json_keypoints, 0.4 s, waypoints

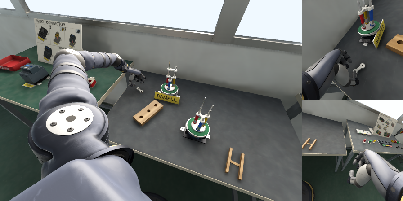R 360 -399 241, 0 26 -97, 100 0 0, 11, tips 17 28 106, 18 66 108, 6 43 74, -10 40 66, -21 39 59. L 469 627 44, -4 -22 -97, -98 18 0, 19, tips 17 -23 107, 17 -71 108, 6 -44 74, -10 -40 66, -22 -39 60. Base. Head 50 47. Camera 102 61 606, 44 52 -73, 76 -65 0
{"right": {"points": [360.2, -430.1, 357.4, 344.6, -399.4, 241.4, 375.7, -399.3, 241.4], "thumb": [16.7, 28.5, 105.8], "index": [17.6, 65.7, 107.6], "middle": [6.3, 43.4, 74.2], "ring": [-9.8, 39.7, 65.7], "little": [-21.3, 39.0, 59.2]}, "left": {"points": [473.9, 653.3, 160.6, 449.9, 630.6, 43.6, 488.6, 623.4, 43.6], "thumb": [17.1, -22.9, 106.6], "index": [16.9, -71.0, 107.8], "middle": [6.4, -43.6, 74.4], "ring": [-9.8, -40.2, 65.8], "little": [-21.6, -39.2, 59.7]}, "base": [0.0, 0.0, 0.000], "head": [0.865, 0.818]}

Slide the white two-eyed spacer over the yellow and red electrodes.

{"right": {"points": [360.0, -430.4, 357.3, 344.5, -399.6, 241.3, 375.3, -399.5, 241.3], "thumb": [16.9, 28.6, 105.8], "index": [17.5, 66.0, 107.5], "middle": [6.3, 43.4, 74.3], "ring": [-9.8, 39.8, 65.1], "little": [-21.1, 38.9, 59.2]}, "left": {"points": [477.3, 665.9, 157.6, 453.5, 644.8, 40.3, 492.2, 637.7, 40.3], "thumb": [17.1, -23.0, 106.6], "middle": [6.5, -43.6, 74.1], "little": [-20.9, -39.0, 59.1]}, "base": [-0.1, 0.0, 0.000]}
